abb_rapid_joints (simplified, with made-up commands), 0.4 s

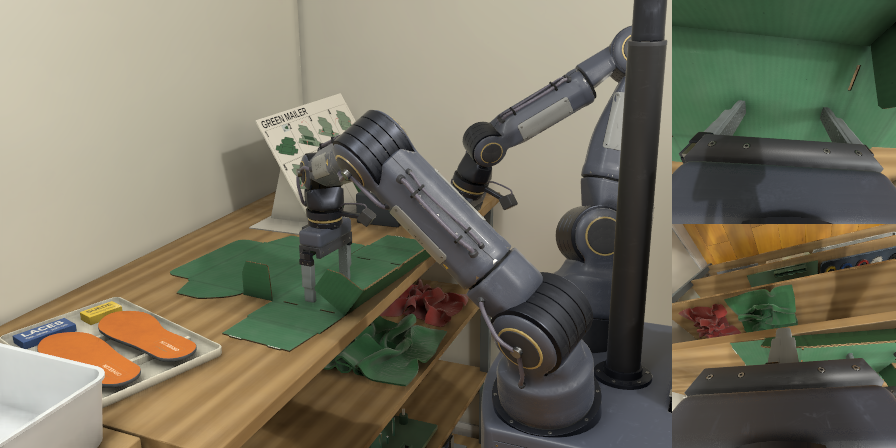R joints -28 -6 -12 133 -41 46 45, 342 -209 52, 35 -4 -94, 10 99 -1, 0. L joints -16 49 21 76 -35 72 42, 509 -9 15, 0 0 -100, 10 100 0, 109. Torso joints 391. Base. Camera -160 1219 578, 44 -84 -30, -89 -45 -4
T_ROB_R: MoveAbsJ [-28.3,-6.4,-12.1,133.3,-40.5,45.6,45.3], v10, fine, tool0;
T_ROB_R: g_MoveTo 0.0;
T_ROB_L: MoveAbsJ [-16.2,49.4,21.1,75.9,-34.9,71.9,41.7], v10, fine, tool0;
T_ROB_L: g_MoveTo 109.3;
Set_torso [391.3];
Set_base [0.0,0.0,0.0];

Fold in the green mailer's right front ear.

T_ROB_R: MoveAbsJ [-23.9,-4.8,-9.2,145.1,-73.8,30.1,77.9], v150, fine, tool0;
T_ROB_R: g_MoveTo 0.3;
T_ROB_L: MoveAbsJ [-15.8,50.2,20.7,76.6,-35.2,70.7,41.8], v20, fine, tool0;
T_ROB_L: g_MoveTo 110.0;
Set_base [-0.1,-0.1,0.0];
